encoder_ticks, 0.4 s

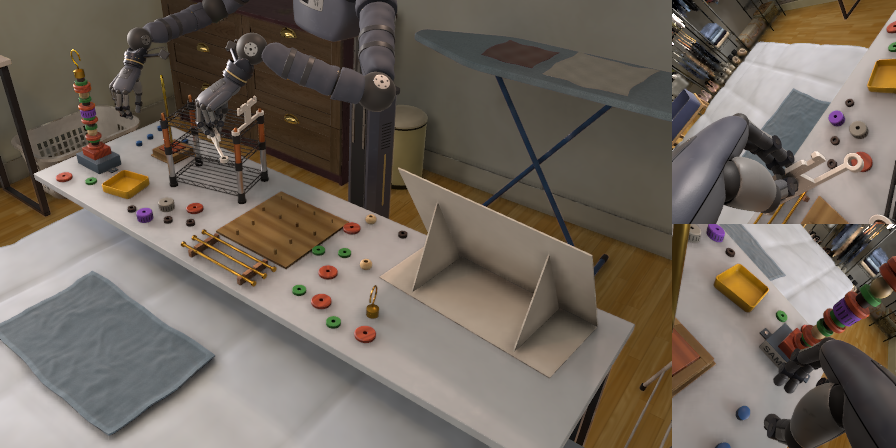R joints 35 42 -40 77 64 -52 -18, 608 -288 116, 0 0 -100, 85 53 0, 31, tips 15 24 124, 23 70 125, 6 69 125, -10 40 66, -21 39 60. L joints 37 45 -34 109 41 -78 31, 568 245 262, 1 -1 -100, -99 14 -1, 1, tips 14 -39 124, 24 -54 126, 6 -55 126, -10 -42 57, -22 -42 51. Torso joints 815. Base. Camera 1143 1618 982, -47 -68 -57, -83 56 0
2451,2530,1592,2922,2773,1461,1840,31,15,24,124,23,70,125,6,69,125,-10,40,66,-21,39,60,2473,2565,1661,3287,2516,1161,2397,1,14,-39,124,24,-54,126,6,-55,126,-10,-42,57,-22,-42,51,815,0,0,2048

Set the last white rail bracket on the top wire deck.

2451,2530,1593,2922,2774,1461,1839,31,15,23,124,23,70,125,6,70,125,-10,40,66,-21,39,59,2587,2456,1611,3235,2591,1138,2267,0,17,-53,119,22,-46,124,6,-49,123,-11,-42,56,-21,-42,51,815,0,0,2048
